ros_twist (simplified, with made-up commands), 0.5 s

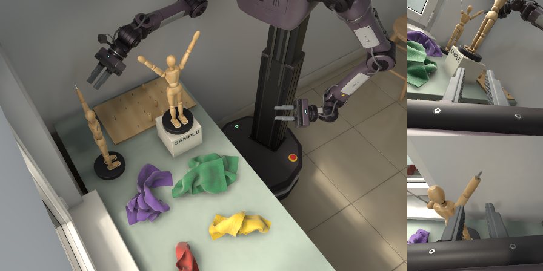R 616 -387 1124, 86 -15 -49, -20 -98 -6, 31. L 193 151 911, 64 -76 12, -72 -54 43, 30. Base. Camera 1184 534 2207, -46 -35 -82, -59 81 -2

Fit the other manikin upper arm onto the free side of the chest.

right_twist: {linear: {x: -0.115, y: 0.070, z: -0.197}, angular: {x: 0.01, y: 0.14, z: -0.07}}
right_gripper: {position: 0.031}
left_twist: {linear: {x: 0.000, y: 0.000, z: 0.000}, angular: {x: 0.00, y: 0.00, z: 0.00}}
left_gripper: {position: 0.030}
cmd_vel: {linear: {x: 0.000, y: 0.000}, angular: {z: 0.000}}
